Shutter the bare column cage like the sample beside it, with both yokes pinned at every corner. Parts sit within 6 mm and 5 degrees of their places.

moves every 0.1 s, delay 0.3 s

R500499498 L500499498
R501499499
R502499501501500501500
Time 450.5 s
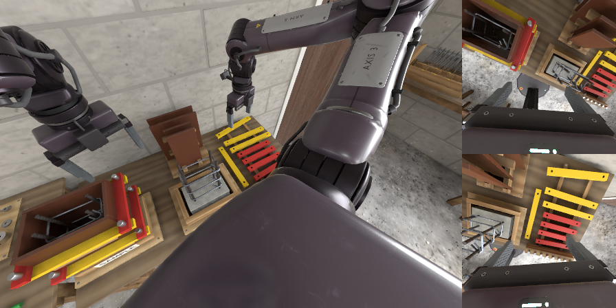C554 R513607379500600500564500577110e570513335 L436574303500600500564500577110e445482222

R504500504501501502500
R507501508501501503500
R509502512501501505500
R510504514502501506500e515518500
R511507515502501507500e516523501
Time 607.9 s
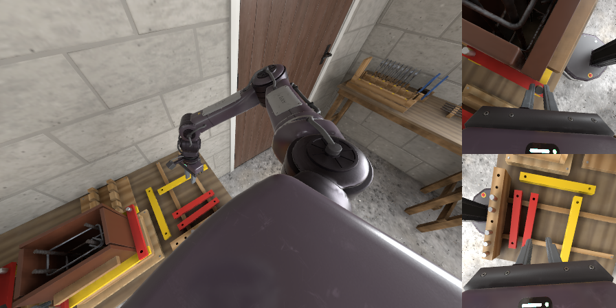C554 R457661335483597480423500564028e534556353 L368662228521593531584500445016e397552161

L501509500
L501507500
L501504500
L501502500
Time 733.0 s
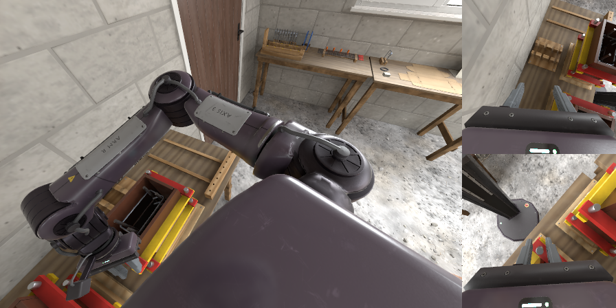C553 R436633249513593465406500465027e477546324 L336599255508587549599500483060e393534178

R504468484500500500540
R503478489500500500540
R502487494500500500540
R502492497499500500535
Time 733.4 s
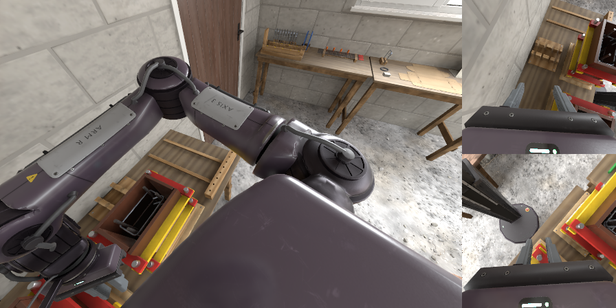C553 R437617241513593465406500466027e476538321 L336599255508587549599500483060e393534178

R502495498
R502498499500500500500
hold
hold
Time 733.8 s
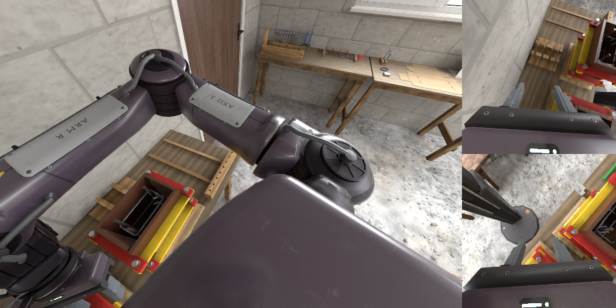C553 R437610237513593465406500466064e476535319 L336599255508587549599500483060e393534178

R501499500
hold
hold
hold
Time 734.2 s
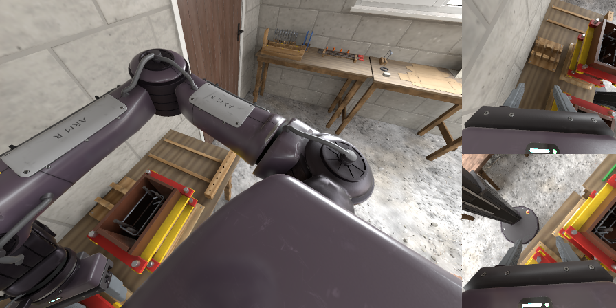C553 R437610237513593465406500466070e475535319 L336599255508587549599500483060e393534178

R506501511500503500464
R510503524500507500500
R514505537500511500500
R517507547500514500500
R520508552500515500500e542507541
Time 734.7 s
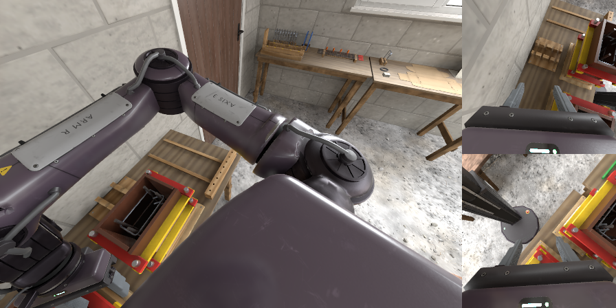C553 R438610241512593465405500469070e477535321 L336599255508587549599500483060e393534178

R520508553500515500500e547505538
R519509553500516500500
R518510553500516500500
R517511554500516500500
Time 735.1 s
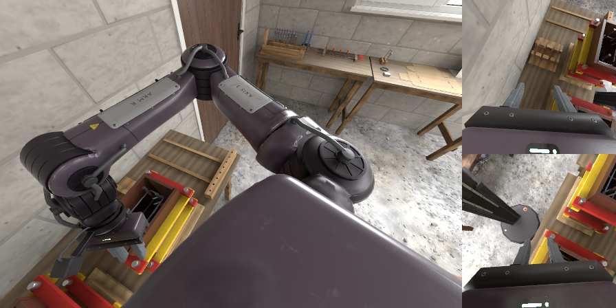C553 R445613261504593463401500490034e492539337 L336599255508587549599500483060e393534177

R517513554500516499500
R517517552500515499500
R516519550501514500500e543506508
R514519543501513500500e535506504
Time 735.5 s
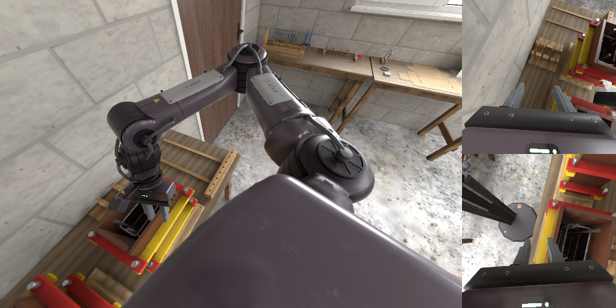C553 R452618285494592462401500515034e515543350 L336599255508587549599500483060e393534177

R511516534500510500500e525505501
R508513525500507500500
R505509518501505500500
R504506511501504500500
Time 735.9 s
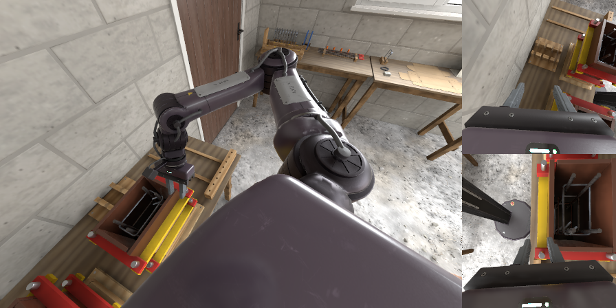C554 R458626305487592464406500535034e535546354 L335599255508587549599500483060e393534177

R502503506
R502501502500501500500
hold
hold
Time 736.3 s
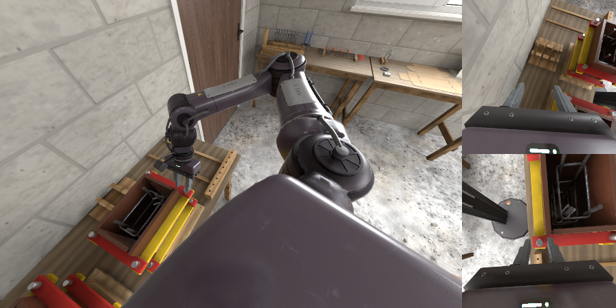C554 R460631312485593466409500542034e541548354 L336599255508587549599500483060e393534177

hold
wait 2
R500507499
R500515499500500501500
R501517499
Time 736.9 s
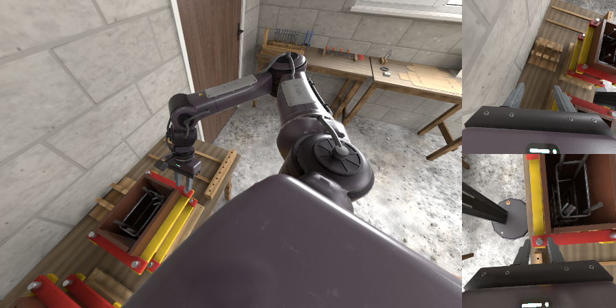C554 R460631312485593466409500542034e541548354 L336599255508587549599500483060e393534177

R501515500
R501512499
R501508499
hold
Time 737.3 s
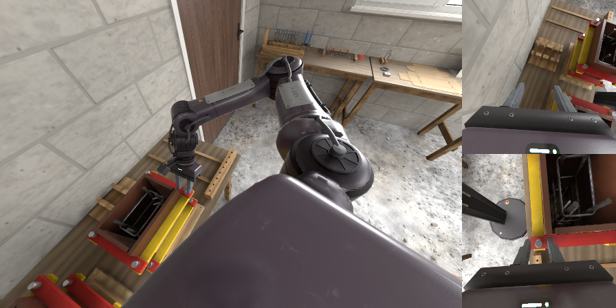C554 R460637312484593466409500542034e541551354 L335599255508587549599500483060e393534177

R502501500
R502500500500500500466
hold
hold
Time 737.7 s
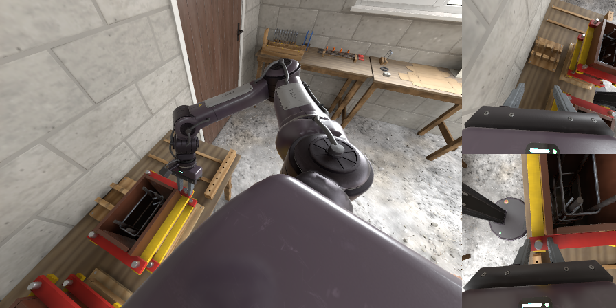C554 R460640312484593466409500542034e540552354 L336599255508587549599500483060e393534177

hold
hold
hold
hold
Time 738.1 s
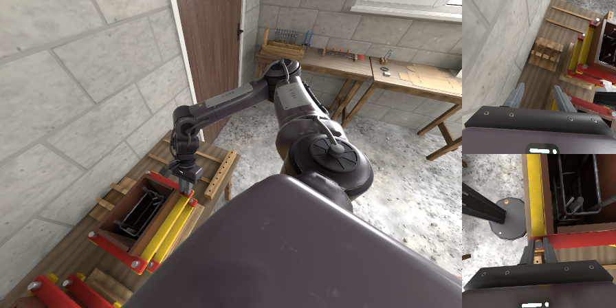C554 R460640312484593466409500542017e540552354 L336599255508587549599500483060e393534177

R500499500
R499499499
R498499499
R498499500
R499499500
R499500499
hold
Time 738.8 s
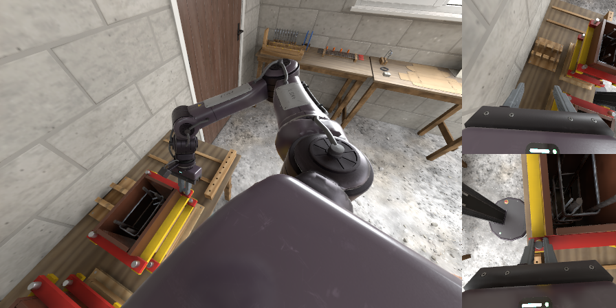C554 R459640312484593466409500542017e539552354 L336599255508587549599500483060e393534177

hold
hold
hold
hold
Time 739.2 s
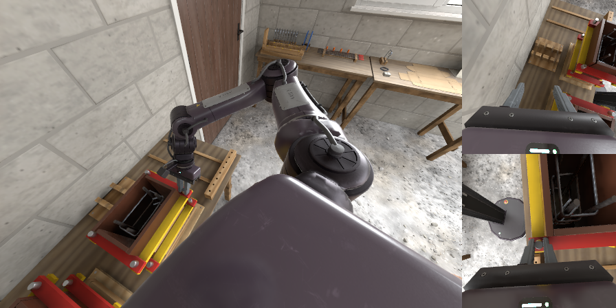C554 R458640312484593466409500542017e538552354 L336599255508587549599500483060e393534177

R501499499500500500510
hold
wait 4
R503496503
R505490508
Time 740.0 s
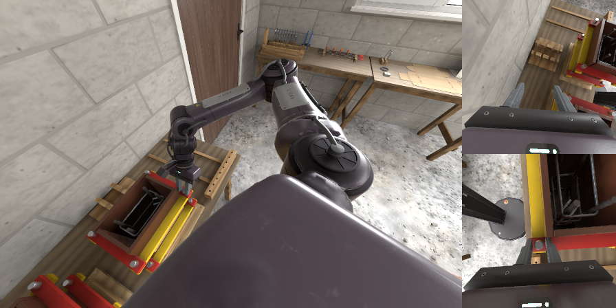C554 R458640312484593466409500542027e538552354 L336599255508587549599500483060e393534177

R507484512
R509480513
R513473513500500500540
R519463510500500500540
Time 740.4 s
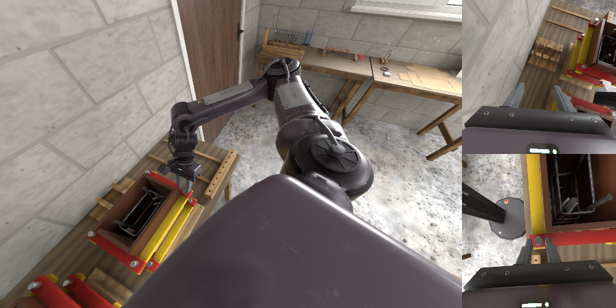C554 R459637314484593466409500542027e540552354 L336599255508587549599500483060e393534177

R523459507500500500540
R523461505500499500540
R519469503500499500535e517490496
R513479502e510492497
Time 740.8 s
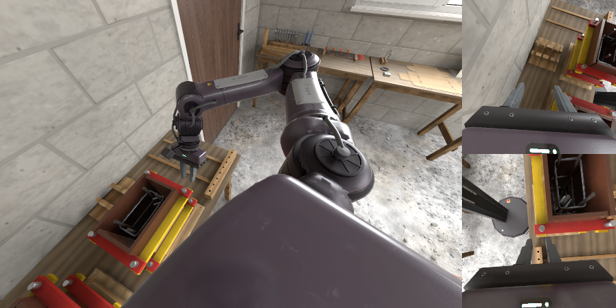C554 R466624319484593466409500542028e548547353 L336599255508587549599500483060e393534177

R507487501
R505492501
R503495500
hold
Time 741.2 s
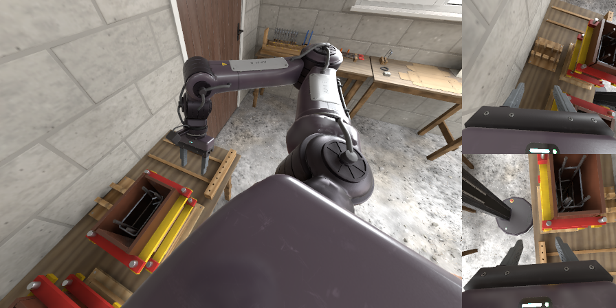C553 R472611321484593466409499542067e557543351 L335599255508587549599500483060e392534178

hold
hold
hold
hold
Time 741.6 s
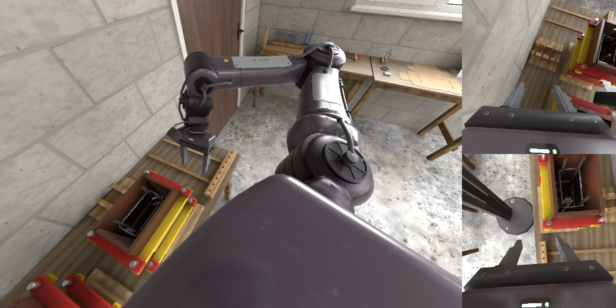C554 R473610321484593466409499541070e559542350 L335599255508587549599500483060e393534177

hold
hold
hold
R501500499
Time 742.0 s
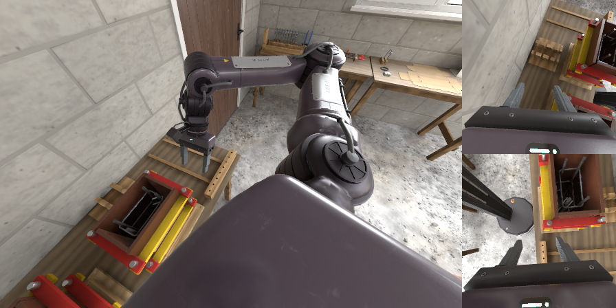C554 R473610321484593466409500541070e558542350 L335599255508587549599500483060e393534177

hold
hold
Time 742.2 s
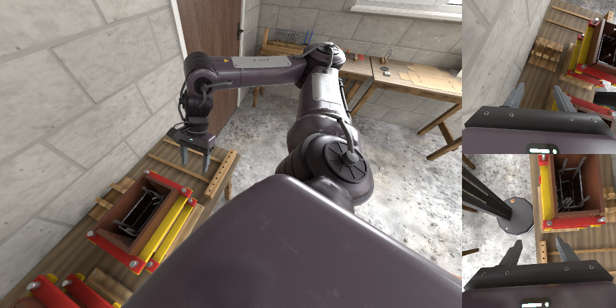C554 R473610321484593466409500541070e558542350 L335599255508587549599500483060e393534177

hold
hold
hold
hold
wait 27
done
